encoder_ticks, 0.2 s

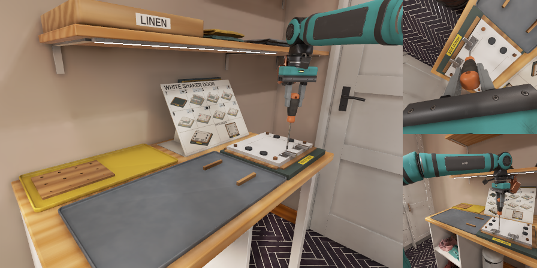R joints 3 -3 91 0 92 5, 620 -28 220, 0 0 -100, 14 99 0, 31. Base. Camera -92 430 352, 94 -18 -30, -19 -98 1
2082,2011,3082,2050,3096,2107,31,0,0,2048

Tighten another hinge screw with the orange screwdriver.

2083,2013,3079,2051,3098,1673,26,0,0,2048
